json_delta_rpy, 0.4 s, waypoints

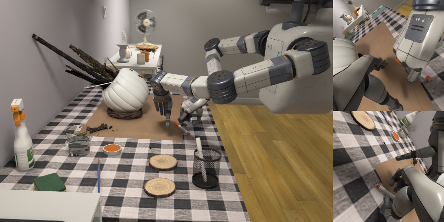R 359 -130 29, 9 -12 -99, 93 37 3, 14, tips 18 26 106, 18 68 108, 6 43 74, -10 40 66, -21 39 59. L 449 -131 63, -10 -4 -99, 8 100 -5, 96, tips 15 12 123, 21 -106 124, 4 -106 125, -12 -107 121, -28 -104 102. Camera 539 1021 507, -7 -94 -33, -100 6 3

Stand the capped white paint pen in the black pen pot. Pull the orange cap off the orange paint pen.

{"right": {"position": {"x": 9.7, "y": 5.0, "z": -23.5}, "rotation": {"roll": 0.1, "pitch": 0.0, "yaw": 0.0}, "thumb": {"thumb_x": 0.0, "thumb_y": -0.1, "thumb_z": 0.0}, "index": {"index_x": 0.0, "index_y": -0.1, "index_z": 0.0}, "middle": {"middle_x": 0.6, "middle_y": -0.1, "middle_z": 0.1}, "ring": {"ring_x": 0.0, "ring_y": -0.1, "ring_z": 0.0}, "little": {"little_x": 0.5, "little_y": -0.1, "little_z": 0.0}}, "left": {"position": {"x": -0.1, "y": 0.1, "z": -0.3}, "rotation": {"roll": -0.1, "pitch": 0.0, "yaw": -0.1}, "thumb": {"thumb_x": -0.1, "thumb_y": -0.4, "thumb_z": -0.5}, "index": {"index_x": 0.1, "index_y": -0.1, "index_z": 0.0}, "middle": {"middle_x": -0.1, "middle_y": -0.2, "middle_z": 0.0}, "ring": {"ring_x": -0.1, "ring_y": 0.6, "ring_z": 0.4}, "little": {"little_x": -0.3, "little_y": -0.1, "little_z": -0.5}}}
